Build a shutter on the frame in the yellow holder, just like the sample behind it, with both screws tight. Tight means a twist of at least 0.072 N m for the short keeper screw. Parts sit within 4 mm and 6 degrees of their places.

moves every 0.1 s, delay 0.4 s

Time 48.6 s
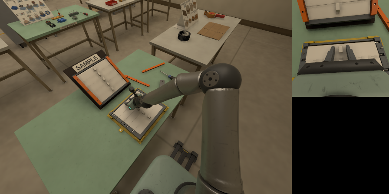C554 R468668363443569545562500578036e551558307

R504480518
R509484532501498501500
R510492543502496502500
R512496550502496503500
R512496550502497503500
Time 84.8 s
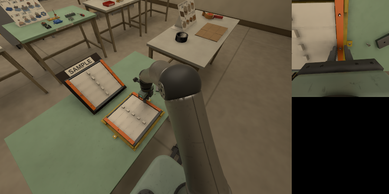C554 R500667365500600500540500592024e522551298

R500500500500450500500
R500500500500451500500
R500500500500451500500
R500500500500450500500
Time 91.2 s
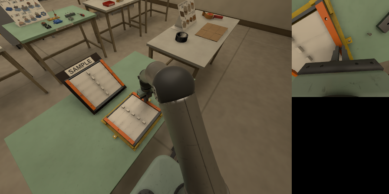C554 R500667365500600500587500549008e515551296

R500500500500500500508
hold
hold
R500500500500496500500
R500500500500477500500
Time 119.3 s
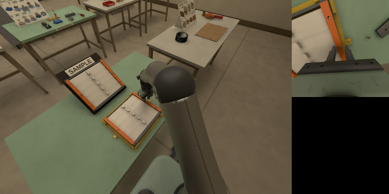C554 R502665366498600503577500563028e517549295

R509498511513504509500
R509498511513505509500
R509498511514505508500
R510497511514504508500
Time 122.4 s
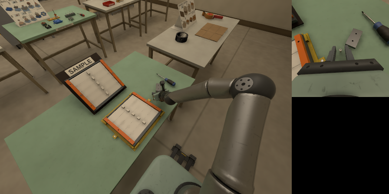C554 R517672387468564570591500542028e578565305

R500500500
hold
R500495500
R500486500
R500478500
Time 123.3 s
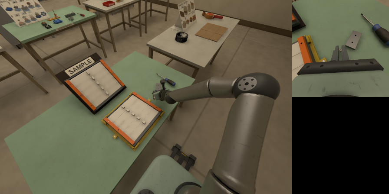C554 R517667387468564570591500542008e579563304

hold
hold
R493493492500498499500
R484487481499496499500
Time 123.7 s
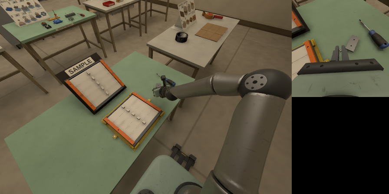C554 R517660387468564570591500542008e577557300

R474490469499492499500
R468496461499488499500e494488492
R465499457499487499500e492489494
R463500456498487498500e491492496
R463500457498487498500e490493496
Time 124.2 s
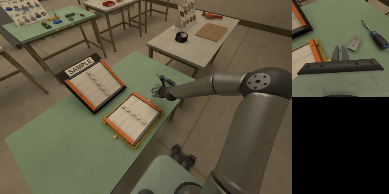C554 R512657381465565568589500546008e575552297

R464499456499487499500e489493497
R464499456499486499500
R464500457498486498500
R464500456498487498500
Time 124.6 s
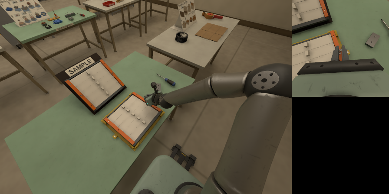C554 R496656362455567559578499562008e571547294

R464499456499487499500
R465499456499487499500
R466500457498487499500e476494499
R468500459499488499500e475495499
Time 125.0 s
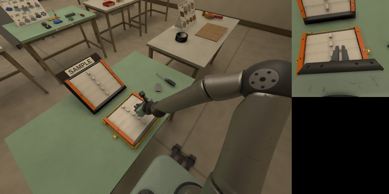C554 R480656342445569547563498577008e564544293

R472502464499490499500
R480506476499493499500
R489509486
R495506494
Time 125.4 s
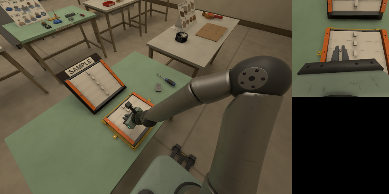C554 R464656322438571534547499588008e554542293

R499502498
hold
hold
hold
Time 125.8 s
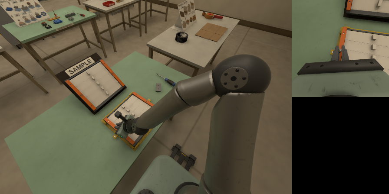C554 R457658313437572528539499592008e548544295

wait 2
R500501500501499502500
R501502500501499504500
R501502500501500505500
R500503499501500505500
R500507499501500504500
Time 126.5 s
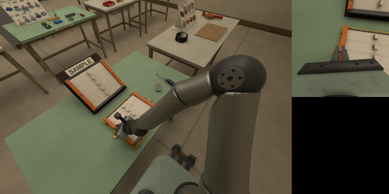C554 R456659313436572528539499592008e549545296

R500509500501499503500
R500508500
R501506500
R500505500
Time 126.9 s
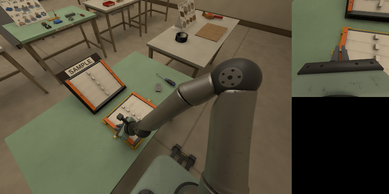C554 R457660312431567529539500592008e554552302

R500505500
R500505500
R500504500
hold
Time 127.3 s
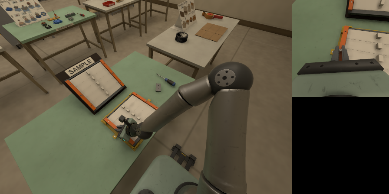C554 R457664312430565529538500593008e555556305

hold
hold
R500500500500500500516
hold
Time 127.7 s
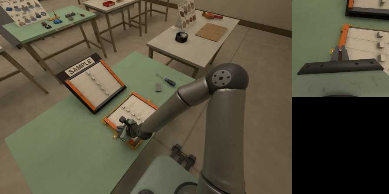C554 R457665312430565529538500592008e555557306

hold
hold
R500500500499500498500
R501500500497500494500
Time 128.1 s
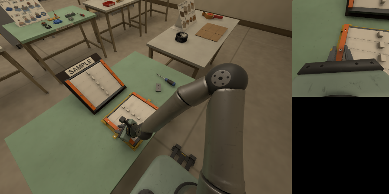C554 R457665312430565529538500592024e555557306

R501500500496500490500
R501500499495500487500
R501501499494500485500
R502501499494501485500
R501501500494501485500
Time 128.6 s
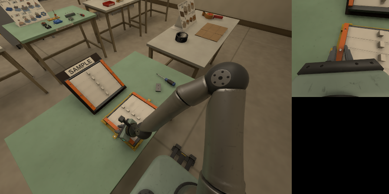C554 R457666312434570527538500592024e549551302

R500500500494500486500
R500500500494500487500
R501500500495500486500e452493462
R500500500495500485500
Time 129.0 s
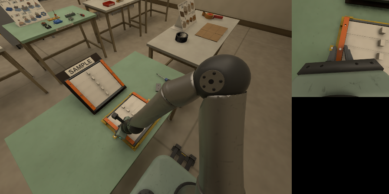C554 R458666312451585520539500592024e530538287

R501501500494500485500
R501502500494500485500e463508478
R501502500495500486500
R501502500496500487500
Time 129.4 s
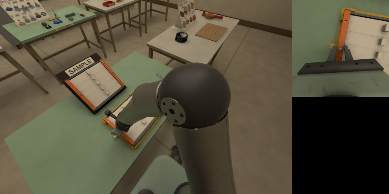C554 R458666312470595512538501592024e510534271

R502502501497500490500
R500502500497500493500
R500501500
R500501500500500499500
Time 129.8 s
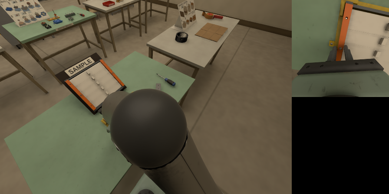C554 R458666312491600503538501592024e497538264

hold
hold
hold
R501500500500492500500
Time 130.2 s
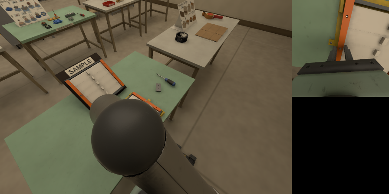C554 R458667312500600500539500592024e494540264

R501500499500482499500
R500500499500468499500
R500500500500454500500
R500500501499448500500
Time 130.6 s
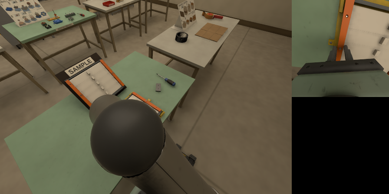C554 R458667312500600500534500594024e494540264

R500500500499448500500
R500501500500448500500
R500500500500448501500
R500500500499448500500
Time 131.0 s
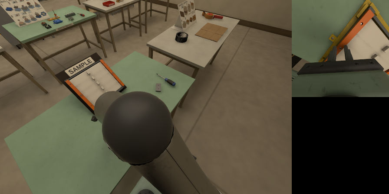C554 R458667312501600500471500596024e498539268

R500500500499448500500
R500500500500447500500
R500500500500448500500
R500500499500448500500
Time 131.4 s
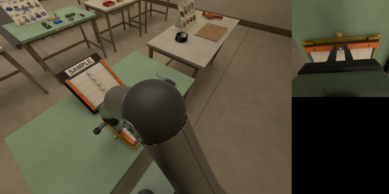C554 R458667312500600500416500554024e503539273

R500500500500448500500
R500500500499448500500
R500500500499448500500
R500500500500448500500
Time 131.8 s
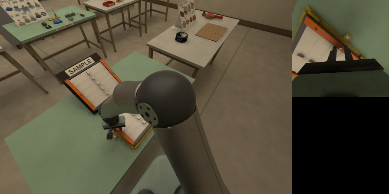C554 R458667312500600500403500475024e508540279

R500500500500448500500
R500501500500448500500
R501501500500448500500
R500500500500448500500
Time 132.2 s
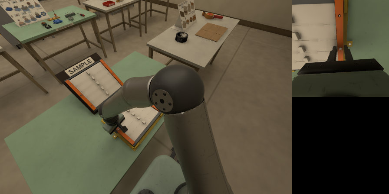C554 R458667311500600500461500408024e515543287

R500500500499447500500
R500500500499448500500
R500500500500448500500
R500500500500447500500
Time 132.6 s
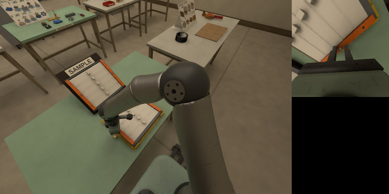C554 R459667311500600500540500408024e521546293

R500500500500448500500
R500501500500448501500
R500501500500451500500e514516515
R500500501500471500500
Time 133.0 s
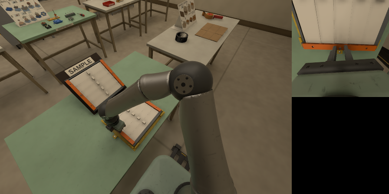C554 R459667311501600500594499467024e528551300

R500500500500491500500
hold
R500500500
R500500500499500500476
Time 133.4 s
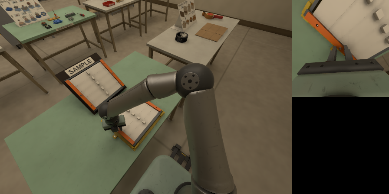C554 R458667311500600500596500529024e532556304

R500500500
hold
hold
R500500501501504500500
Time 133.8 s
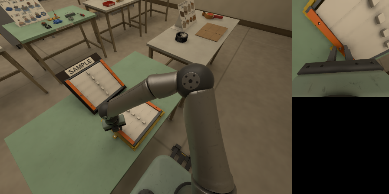C554 R459667311501600500594500533024e533557305

R500500501501523500500
R500500501500543500500
R500500501500552500500
R500500501501554500500
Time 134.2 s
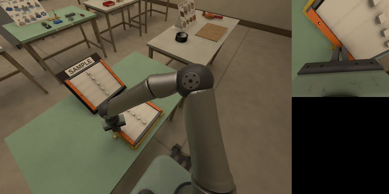C554 R458667311500600500595500531008e532557305

R501500501501554499500
R501500501500554499500
R501500501500553499500
R501500500500553499500
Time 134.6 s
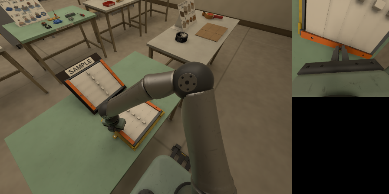C554 R458667311500600499595500469008e529553302

R501500500501554499500
R501500500501554499500
R501500500500553499500
R501500500500553500500
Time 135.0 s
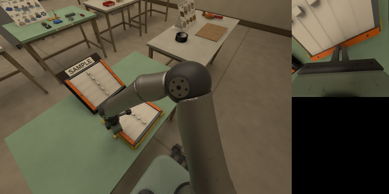C554 R458667312500600499542499409008e523547295

R501500500500553500500
R501500500500553500500
R501500500500553499500
R501500499500553499500
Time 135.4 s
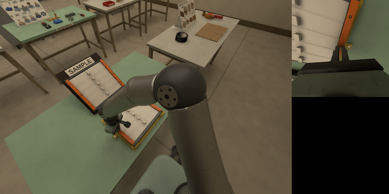C554 R458667312500600500452500412008e515542286

R501500499500553500500
R501500499500553500500
R500500499500553499500
R500500499500552499500
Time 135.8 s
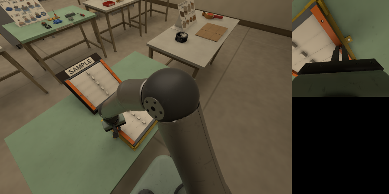C554 R458667312500600500403500476008e509540280

R500500499500552500500
R500500500500553500500
R500500500500553500500
R500500500501552500500
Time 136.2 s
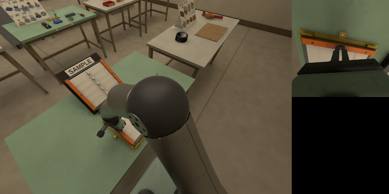C554 R459667312500600500416500555008e503539274

R500500500500552499500
R500500500500553500500
R500500500501553500500
R500500500501549499500
